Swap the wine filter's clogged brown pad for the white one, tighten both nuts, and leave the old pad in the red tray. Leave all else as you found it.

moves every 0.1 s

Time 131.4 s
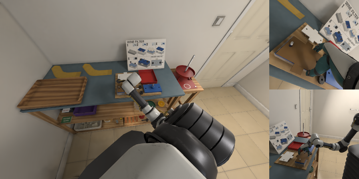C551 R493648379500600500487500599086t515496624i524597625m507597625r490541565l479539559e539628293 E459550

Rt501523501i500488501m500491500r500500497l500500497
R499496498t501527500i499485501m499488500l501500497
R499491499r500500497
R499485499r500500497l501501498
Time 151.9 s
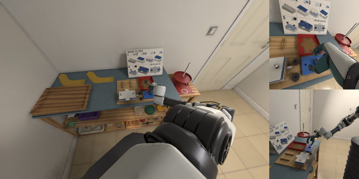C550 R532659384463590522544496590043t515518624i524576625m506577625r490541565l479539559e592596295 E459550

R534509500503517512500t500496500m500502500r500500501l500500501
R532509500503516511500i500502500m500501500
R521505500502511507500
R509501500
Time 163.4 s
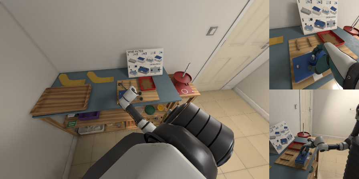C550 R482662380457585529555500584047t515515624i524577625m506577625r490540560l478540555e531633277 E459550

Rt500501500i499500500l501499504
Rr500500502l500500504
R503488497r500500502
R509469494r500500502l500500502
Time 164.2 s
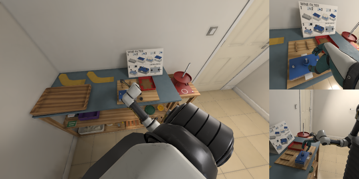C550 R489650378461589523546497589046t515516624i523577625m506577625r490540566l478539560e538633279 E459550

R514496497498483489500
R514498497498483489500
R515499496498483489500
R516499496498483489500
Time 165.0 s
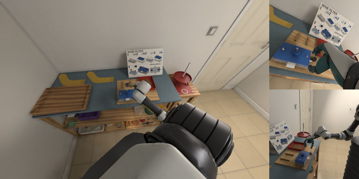C550 R502650374482598505502495600046t515516624i523577625m506577625r490540566l478539560e561625288 E459550

R514501496498483489500
R513501497498483489500
R514506497498484489500
R514511497499487491500
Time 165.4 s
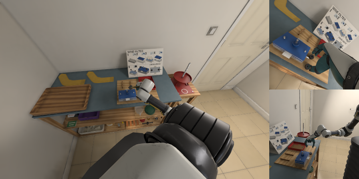C550 R508652373496600501480499598046t515516624i523577625m506577625r490540566l478539560e570618292 E459550

R516523497499491494500
R515537499
R512538500500499499500
R506524500
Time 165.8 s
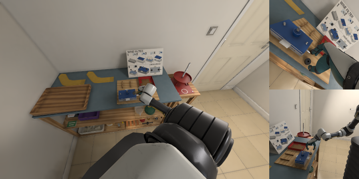C550 R514665373500600500475500597046t515516624i523577625m506577625r490540566l478539560e573617289 E459550

hold
R499500499500500500500
hold
hold
R499498500
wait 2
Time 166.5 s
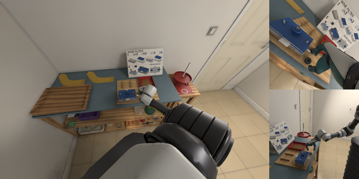C550 R514665373500600500475500597046t515516624i523577625m506577625r490540566l478539560e573618288 E459550

hold
hold
R498499501
hold
R498499500
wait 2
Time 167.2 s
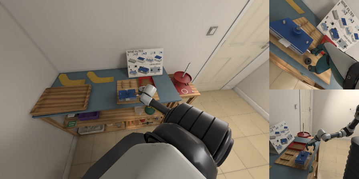C550 R514665373500600500475500597046t515516624i523577625m506577625r490540566l478539560e573618288 E459550

R499509500t500503500i500498500m500498500
R499518500t500509499i500496499m500496499r500500498l501500498
R499522500t500501500i500499500m500499500r500501500l501500500
R498518500t500498500r500500501
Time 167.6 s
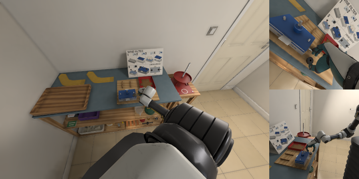C550 R514671373500600500475500597038t515522624i523575625m506575625r490540565l479539559e570621286 E459550

R499515500r500500501l500500501
R499513499i500501500m500501500
R499509499
hold
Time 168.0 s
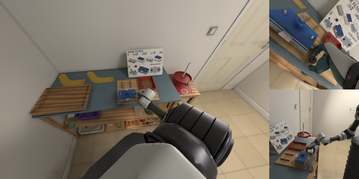C550 R514677373500600500475500597044t515518624i523576625m506576625r490540566l479539560e567623284 E459550

hold
hold
Rt500511500i500488500m500488500
hold
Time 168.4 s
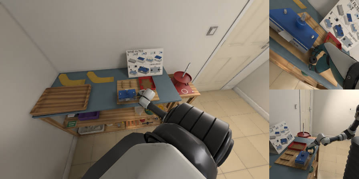C550 R514677373500600500475500597032t515523624i524570626m506570626r490540566l479539560e567623284 E459550

Rt500511500i500489500m500489500
Rt500504499i500499499m500498499l500500499
Rt501514496i499496498m500494497r500500497l500500498
Rt502523492i498491497m499490495l501500497
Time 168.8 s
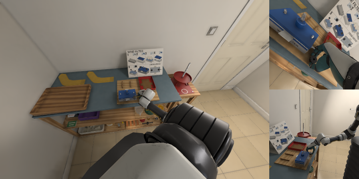C550 R514677373500600500475500597025t516527624i524566625m507567625r490540564l479539558e567623284 E459550

R499486500t502523492m499489495r500500497
R499465500t501523493i499488497m499487495r500500497l501501497
R497449501500498500500t501522493i499487496r500500497
R494449501500495499500r500500497l500500498
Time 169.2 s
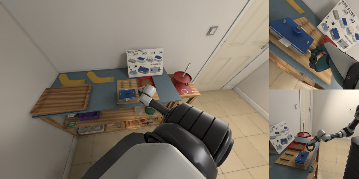C550 R513664373500600500473500596023t516528624i524566625m505567625r490540561l479540555e572619288 E459550

R489459502500490499500r500500497l500500498
R484471503500484500500t500516496i499492498m501491497l500500498
R480479504500481500500t500515496r500501498l500501498
R478483505500479500500r500501498l500501498
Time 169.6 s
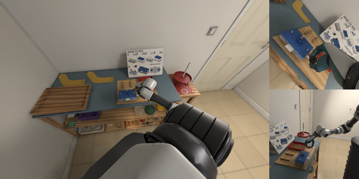C550 R509654374500600500457500590024t515527624i524565625m506567625r490540558l479540553e576613296 E459550

R478484505500479500500t501517495i499493498
R478485505500479500500r499501499l500501499
R477487504500479500500t501518495
R474490503499479500500i498492498r500502499
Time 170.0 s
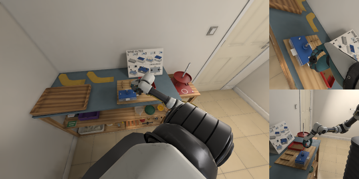C550 R499649376501600500431500573024t515527624i524565625m507567625r490542556l478541551e573612302 E459550

R471494502499479500500
R469497502500479500500
R468500502500479500500
R468500502500479500500
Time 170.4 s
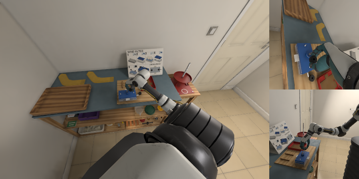C550 R488648377501600500414501551024t515527624i524566625m507567625r490543556l478541551e560617306 E459550

R467500502500479501500
R467500502500479501500t502519494m499490496
R468500501500479500500t502520494i499491497m499489496
R468500501500479500500t502523493i499489497m499488496
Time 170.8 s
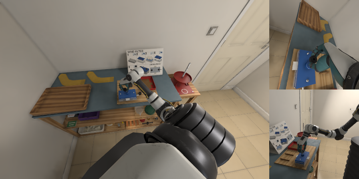C550 R476649378500600500403500526024t515527624i524565625m506567625r490543556l478541551e544620309 E459550

R470501501500479500500t502524492m500487495
R472504501500480500500t501520494i498491498m500489496
R479511500501485500500t502522493i498490497
R487522499t502523492i498489496m500487495
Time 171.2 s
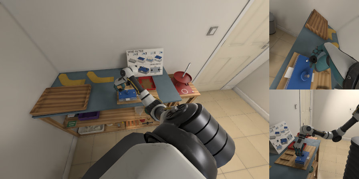C550 R467652379500600500400500503024t515528624i524565625m506567625r490543556l478541551e530619313 E459550

R495524499
R499514499500500500500t501520494i499491498m500489496
Rt501516495i499493498m499491496
Rm499491497
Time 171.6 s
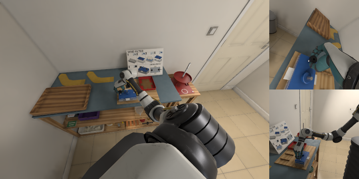C550 R466658379500600500400500502024t515527624i524565625m506567625r490543556l478541551e527620312 E459550

hold
hold
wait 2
R500498498
R501498497
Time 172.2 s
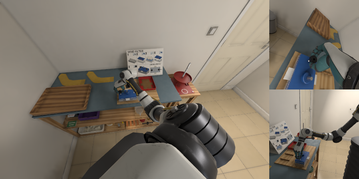C550 R466658379500600500400500502024t515527624i524565625m506567625r490543556l478541551e527620312 E459550

hold
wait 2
R500499498
R501500497
R501502497
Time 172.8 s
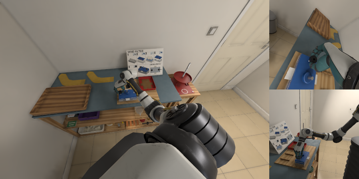C550 R466658378500600500400500502024t515527624i524565625m506567625r490543556l478541551e528620312 E459550

R500504498
R500505499
R500505499
hold
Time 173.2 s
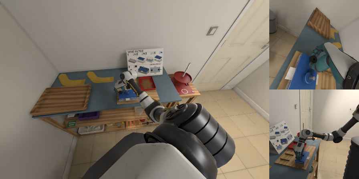C550 R466660378500600500400500502024t515527624i524566625m506567625r490543556l478541551e528620311 E459550

hold
hold
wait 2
R500499498500522500500
R500499499500544500500t501517495i498492498m500490496
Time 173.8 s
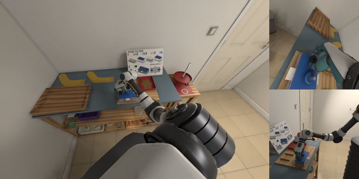C550 R467661378500600500400500509024t515528624i524566625m506567625r490543556l478541551e529621310 E459550

R500499498501559500500t501520494i498490498m500489496
R500499499501562500500t502522493i498489497m500488495
R500499499501563499500t502523492i498488496m500487494
R500499500500562499500
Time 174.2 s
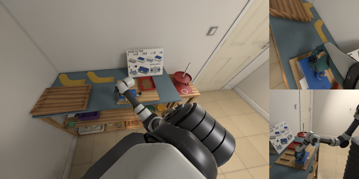C550 R466661378500600500435500576024t515528624i524566625m507567625r490543556l478541551e523629294 E459550

R500499500500562499500m499487495
R500499500501562499500
R500499499501562499500
R501499499501561499500
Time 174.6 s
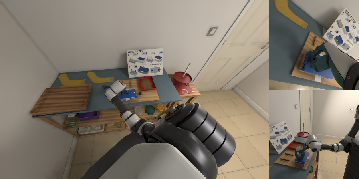C550 R466661379499600500510501599023t516528624i523566625m506567625r490543556l478541551e506628288 E459550

R501499499500561499500
R501498499500558499500
R501498499500540499500
R501498499500518499500
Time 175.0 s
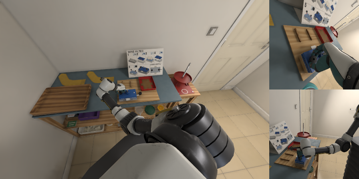C550 R467661379500600500573500568023t516528624i523565625m506566625r490543556l478541551e494620295 E459550

R501498498
hold
R501498498500500500500
hold
Rt499524492m500489496
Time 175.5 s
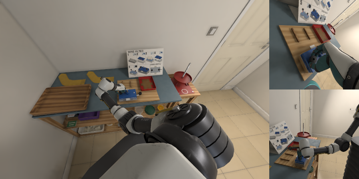C550 R467661378500600500576500565024t516527624i523565625m506566625r490543556l478541551e493619295 E459550

R501498498500499500500t499512497i499494499m500494498
Rt501500500i500499500m500499500
R501499498500486500500t500498500i500502500m500502500
R500499499500464501500t500496500i500504500m500504500
R500499499500445501500t499496500i500505500m500505500
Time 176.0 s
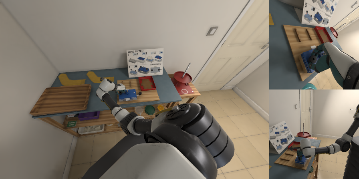C550 R467661378500600500563500578029t517524624i524568625m506568625r490543556l478541551e496622292 E459550

R500497499500437501500i500503500m500503500
R499497499500435500500r500499502l500499501
R499497500501435501500t499499500i500501500m500501500r500499504
R498497500501435501500l501498505
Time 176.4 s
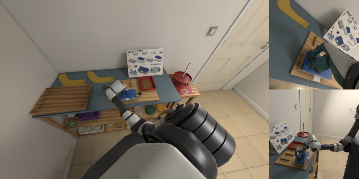C550 R467661379501600498487502599035t516521624i524571625m506572625r490542558l478541552e510629288 E459550

R499496499501437502500i500501500r500499506
R498496499501438502500t499500500m500501500r500500504
R498496499501438502500r499500503l500500502
R498495499500438502500r499500502l500500502
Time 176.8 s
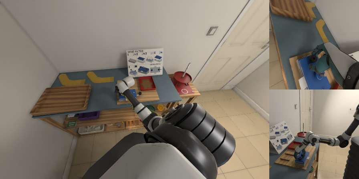C550 R467662379502600499420502560037t515521624i524572625m506573625r490541563l479539557e526627299 E459550

R498495499500436502500
R498495499500436502500l500500502
R497495500500437502500r500499501
R497495500500440502500
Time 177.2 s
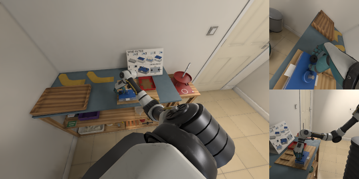C550 R467661378502600500402502482037t515521624i524572625m506573625r490541565l478539559e524617315 E459550

R497495499500446502500
R498496498500451502500r500500501
R499496498500461501500
R499496498499477500500
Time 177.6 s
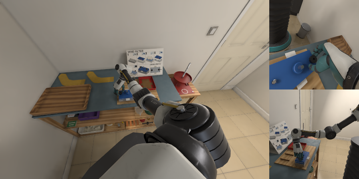C550 R466661378500600500432500427037t515521624i524572625m506573625r490540566l478539559e509604326 E459550

R500497498500491500500
hold
hold
R500498499500500500500t500503500i500497500m500497500
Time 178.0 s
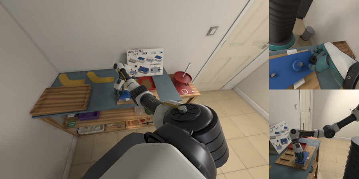C550 R466661378500600500438500421037t515521624i524572625m506573625r490540566l478539559e506601327 E459550

Rt500505500i500496500m500495500
Ri500496500
Rt500504500i500496500m500495500
Rt500502500i500499500m500499500
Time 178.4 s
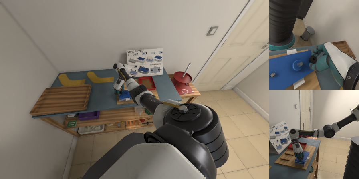C550 R466661378500600500439500421028t515525624i524568625m506568625r490540566l478539559e506601327 E459550

Rt501511497i499496499m500496498r500500498l501500499
Rt502521493i499491497m500491496r500500497l501500497
Rt502524492i499489497m500489496
R499497498500501500500r500500497l501500497
R499497498500513500500t501523493i498488497m500488496r500500497
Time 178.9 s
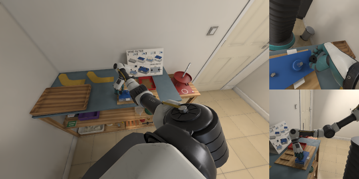C550 R466661378500600500437500422024t516527624i524566625m506567625r490540562l479539556e506601327 E459550

R500497498501529500500l501501498
R500497498501540500500t501524492i498489497r500500497l500500498
R500497499500549500500
R499498499500555500500t503524492r500501497l500500498
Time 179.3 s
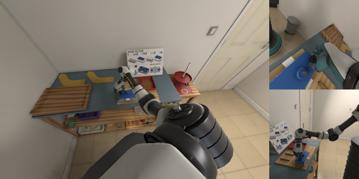C550 R466661378501600500406501466024t514528624i524566625m506567625r490540559l479539554e519613320 E459550

R499498499500560501500
R499498498501562501500
R499498499501563501500t503523492m499489496r500501498l500501499
R499498499501562500500
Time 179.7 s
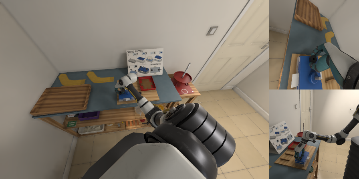C550 R466661379500600500410500544024t515527624i524566625m506566625r490541557l478540552e528624304 E459550

R499498499500561500500
R499498499500561500500r500501499l500501499
R499498500500562499500
R499498500500562499500
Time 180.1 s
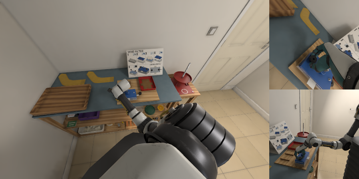C550 R466661379499600499469500595024t515527624i524566625m506566625r490542556l478541551e517629290 E459550

R499498500500563498500
R500498500500564498500
R500498500500565498500
R500498499500564499500
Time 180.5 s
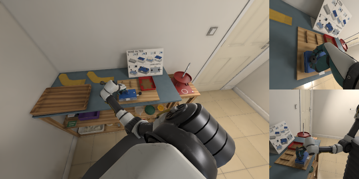C550 R466661379499600500549501587024t514527624i524566625m506566625r490542556l478542551e501625289 E459550

R500497499500549498500
R500497499500527498500t504523493i499490497m500490496r500501500
hold
hold
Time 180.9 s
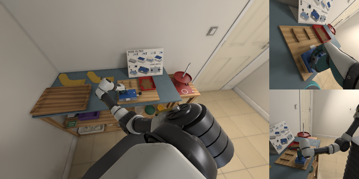C550 R466661379500600501576499565024t514527624i524565625m506566625r490543556l478542551e493619295 E459550

Rt505522493i498491497
Rt503515496i499494498m500493498
Rt501504499i500498499m500498499
R500497499500494500500t499499500i500501500m500501500
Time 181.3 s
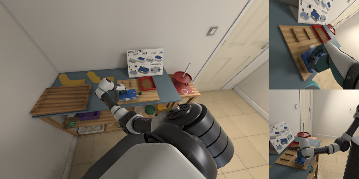C550 R466661379500600500575499566026t514526624i524566625m506567625r490543556l478542551e493619295 E459550

R500498499499474500500t499497500i500503500m500503500
R500498499499453500500t500495500i500505500m500505500
R501499498500439500500t500495500i500505500m500506500r500500503l500499501
R501498497501436500500t501497500m500503500r500497506l501498505
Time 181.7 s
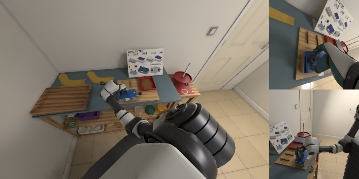C550 R467661379500600499525500597037t514521624i524571625m506573625r490543558l478541551e501625289 E459550

R501499498501436500500t501499500r500498504l500499504
R500499498500436500500r500498506l501499506
R499499499500437501500
R499498499500438501500m501500500r500500504l501499504
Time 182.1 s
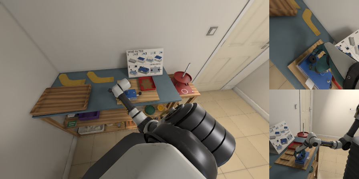C550 R466661379501600500446500584038t515520624i524572625m506573625r490540565l479539558e517629291 E459550

R499499498500439501500t500501500
R499498498499439500500l500500501
R499498498499438500500
R499498499499437501500
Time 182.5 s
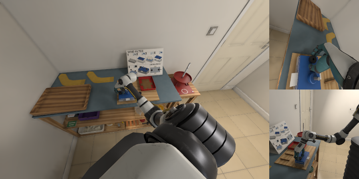C550 R466661379502600501402501521037t515521624i524572625m507573625r490541566l479539560e528624305 E459550

R500498499499437501500
R500498499499438501500
R499497498499444501500
R499498497498450500500
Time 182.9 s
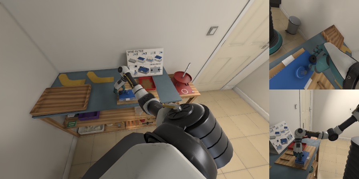C550 R466661379500600501415500447037t515521624i524572625m507573625r490541566l479539560e518612320 E459550

R499498497499457500500
R500497497499469500500
hold
hold
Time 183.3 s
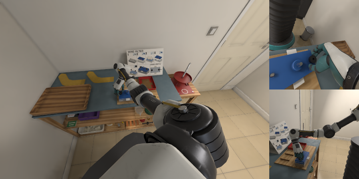C550 R467661378500600500438500421037t515521624i524572625m507573625r490541566l479539560e506601327 E459550

hold
hold
Rt500505500i500496500m500495500
hold
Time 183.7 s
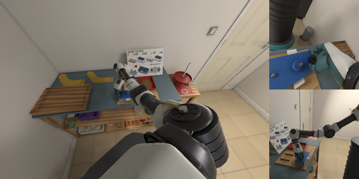C550 R466661378500600500438500421032t515524624i524570625m507570625r490541566l479539560e506601327 E459550

Ri500496500m500495500
Rt500501500i500496500m500496500
Rt500499500i500499500m500499500
Rt501508498i499498499m499497498r500500499l500500499
Rt501519495i498494498m499493497r500500497l500500497
Rt502526492i498490497m499489496l501500497
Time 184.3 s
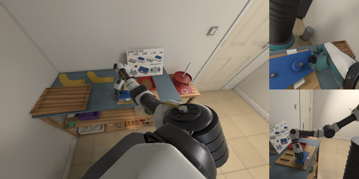C550 R466661378500600500438500421025t515527624i523567625m506567625r490541564l479539558e506601327 E459550

R500497499500505500500r500500497
R499497498501520500500i499489497m500488496r500500497l501501497
R499498498501534500500
R500497498501543500500i499488497r500500497l500500498
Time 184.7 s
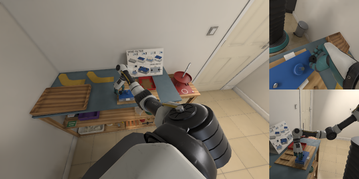C550 R466661379501600501418501442024t515527624i524567625m506566625r491541561l479540554e513608324 E459550

R500498498500551500500r499500497l500500498
R500498498500557500500
R499498498500561501500i498489497r500501498l500501498
R499498498500562501500
